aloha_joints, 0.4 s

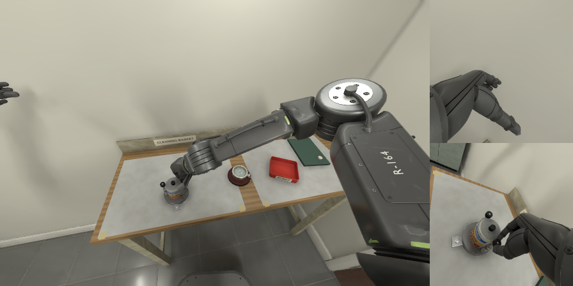R joints 105 14 -112 116 58 -46 68, 409 100 83, 0 0 -100, 61 79 0, 4, tips 12 28 105, 14 52 105, 6 37 61, -8 33 55, -18 34 48. L joints 144 105 -114 108 -103 42 -89, 500 502 366, 79 -58 -22, -58 -81 3, 81, tips 13 10 103, 18 -89 104, 3 -90 105, -11 -90 102, -24 -88 86. Torso joints 684. Base. Camera 135 0 518, 72 -3 -69, -3 -100 0
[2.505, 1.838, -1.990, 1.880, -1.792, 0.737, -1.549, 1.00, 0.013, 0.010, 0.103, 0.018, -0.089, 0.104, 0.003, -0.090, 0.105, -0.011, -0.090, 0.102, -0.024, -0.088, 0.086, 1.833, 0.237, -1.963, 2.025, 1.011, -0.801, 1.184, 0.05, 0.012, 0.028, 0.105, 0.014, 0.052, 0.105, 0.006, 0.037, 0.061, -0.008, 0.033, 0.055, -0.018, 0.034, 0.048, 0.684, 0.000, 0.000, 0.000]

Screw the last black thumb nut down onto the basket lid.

[2.505, 1.837, -1.991, 1.879, -1.791, 0.737, -1.549, 1.00, 0.013, 0.010, 0.103, 0.018, -0.089, 0.104, 0.003, -0.089, 0.105, -0.011, -0.090, 0.102, -0.024, -0.088, 0.086, 1.834, 0.237, -1.963, 2.024, 1.012, -0.801, 1.184, 0.15, 0.010, 0.023, 0.105, 0.015, 0.057, 0.105, 0.006, 0.037, 0.060, -0.008, 0.033, 0.055, -0.018, 0.034, 0.048, 0.684, 0.000, 0.000, 0.000]
